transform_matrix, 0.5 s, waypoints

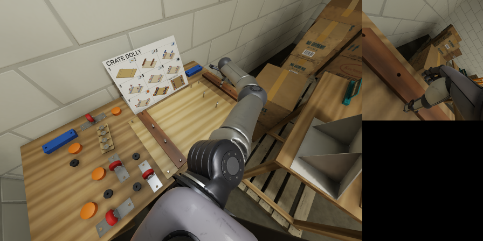R 231 -759 44, -1 0 -100, -28 -96 0, 74, tips 13 -4 105, 17 83 105, 3 82 105, -11 83 103. Base. Head -54 57. Camera 91 -60 595, 32 -44 -84, -81 -58 0
matrix: 0.960 -0.281 -0.006 0.231 -0.281 -0.960 0.001 -0.759 -0.006 0.000 -1.000 0.044; gripper: 0.074; thumb: 0.013 -0.004 0.105; index: 0.017 0.083 0.105; middle: 0.003 0.082 0.105; ring: -0.011 0.083 0.103
base: 0.000 0.000 0.000
head: -0.948 0.999

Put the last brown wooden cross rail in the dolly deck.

matrix: 0.960 -0.279 0.002 0.230 -0.279 -0.960 0.007 -0.756 0.000 -0.007 -1.000 0.032; index: 0.017 0.084 0.105; middle: 0.003 0.083 0.105; ring: -0.010 0.083 0.102
head: -0.946 0.999
